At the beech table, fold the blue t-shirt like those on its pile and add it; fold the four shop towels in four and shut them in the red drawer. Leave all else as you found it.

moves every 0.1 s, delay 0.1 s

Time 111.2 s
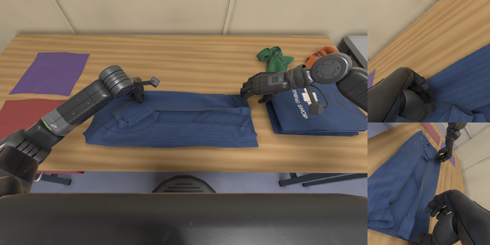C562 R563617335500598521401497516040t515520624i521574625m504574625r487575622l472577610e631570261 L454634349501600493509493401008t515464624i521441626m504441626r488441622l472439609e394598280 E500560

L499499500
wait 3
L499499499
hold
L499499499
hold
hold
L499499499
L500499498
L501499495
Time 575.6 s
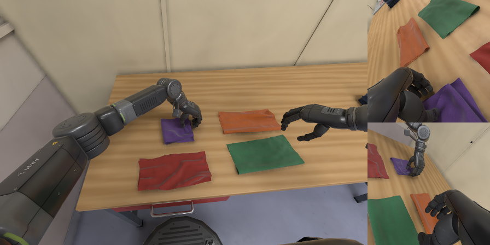C550 R590605326487598512429482568041t514519624i521575625m504575626r487576622l472578609e636551232 L506640362489599499402489484034t515478624i521429626m504429625r487428622l473426609e437581305 E494549

L514499500502500486500t500505500i500495500m500495500r500495500l500495500
L516499500502500488500t500501500i500499500m500499500r500499500l500499500
L516497500502500489500t500503500i500496500m500497500r500497500l500496500
L512497499501500491500i500498500m500498500l500498500
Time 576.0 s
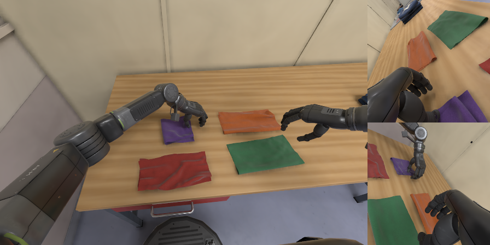C550 R590605326487598512429482568041t514519624i521575625m504575626r487576622l472578609e636551233 L513640362507600501401508485041t515481624i521425626m504425625r487424622l472422609e436586302 E494549

L507494499501500493500
L504491498501500495500
L502487497501500496500
L501484496500500497500
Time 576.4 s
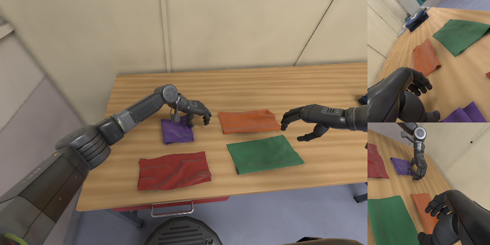C550 R590605326487598512429482568041t514519624i521575625m504575626r487576622l472578609e636551233 L517637362517599503403517485045t514483624i521423626m504423625r487422622l472420609e435588301 E494549

L501480496500500497500
L501477496501500496500
L500476495501500496500
L500477494500500497500
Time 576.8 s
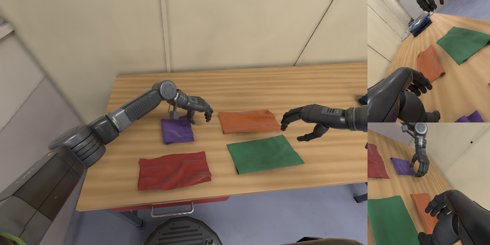C550 R590605326487598512429482568041t514519624i521575625m504575626r487576622l472578609e636551233 L517630361521598504404522485045t514483624i521423626m504423625r487422622l472420609e432588301 E494549

L499482496500500498500
L499488497
hold
L500497499
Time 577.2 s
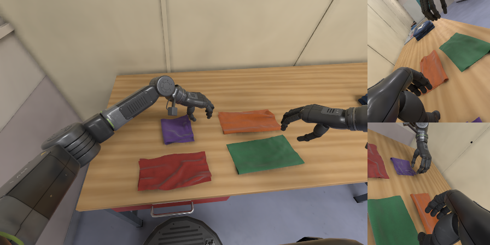C550 R590605326487598512429482568041t514519624i521575625m504575626r487576622l472578609e636551233 L518623359524597504404524485045t515483624i521423626m504423625r487422622l472420609e429586301 E494549

hold
hold
L496499497e496497501
L493499495
L487499492500500501500
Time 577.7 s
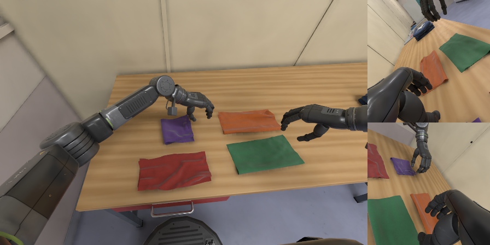C550 R590605326487598512429482568041t514519624i521575625m504575626r487576622l472578609e636551233 L517623359523597504404524485045t515483624i521423626m504423625r487422622l472420609e428586301 E494549

L482500487500500502500
L475500482499500502500
L470499478499501502500
L466499475499501503500
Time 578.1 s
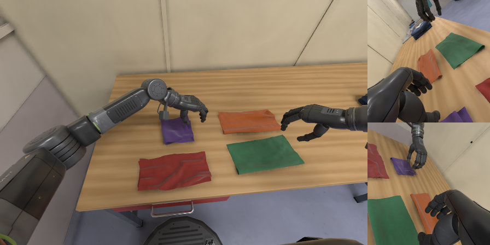C550 R590605326487598512429482568041t514519624i521575625m504575626r487576622l472578609e636551233 L509623353521598504404521485045t515483624i521423626m504423625r487422622l472420609e420586299 E494549

L464500472499501504500m500501500
L465501471499501504500
L465501470499501503500e464495482
L465501470499500503500
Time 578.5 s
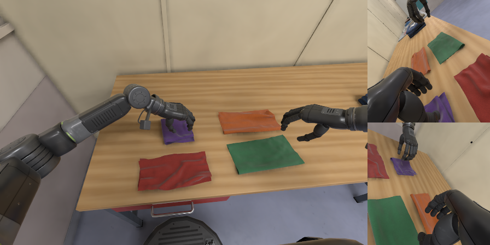C550 R590605326487598512429482568041t514519624i521575625m504575626r487576622l472578609e636551233 L495624342516599503402516486045t515483624i521423626m504423625r487422622l472420609e406587292 E494549

L465501470499500504500i500501500r500501500l500501500
L466501469499501504500
L466502469499501504500
L465504466499500504500
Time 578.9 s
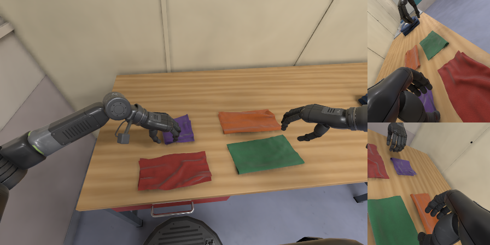C550 R590605326487598512429482568041t514519624i521575625m504575626r487576622l472578609e636551233 L482624330511599502402511486044t515483624i521424626m504424625r487423622l472421609e392584283 E494549

L463507464499500504500
L464511463499500504500
L468514465498501504500
L477517472498501504500
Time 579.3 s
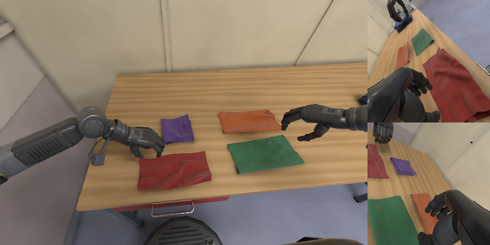C550 R590605326487598512429482568041t514519624i521575625m504575626r487576622l472578609e636551233 L467628315506600502401506486044t515483624i521424626m504424625r487423622l472421609e380582270 E494549

L487519482499500504500
L494522490
L498522495
L499518498
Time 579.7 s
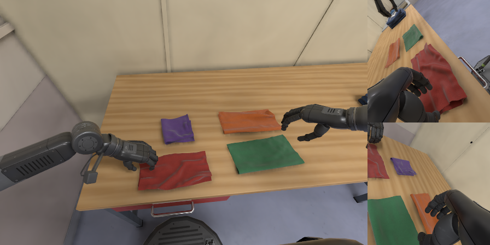C550 R590605326487598512429482568041t514519624i521575625m504575626r487576622l472578609e636551233 L463636308501600500401501486044t515483624i521424626m504424625r487423622l472421609e375582263 E494549

L499511500
L499505500
hold
hold
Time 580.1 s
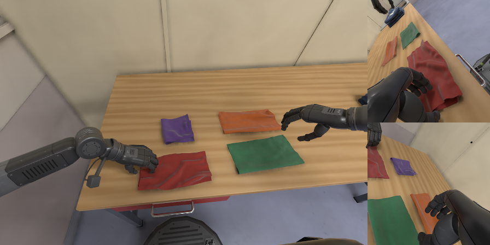C550 R590605326487598512429482568041t514519624i521575625m504575626r487576622l472578609e636551233 L462640308501600500401501486044t515483624i521424626m504424625r487423622l472421609e376584262 E494549

hold
L499503501
L499506501
L499508500
L500508500
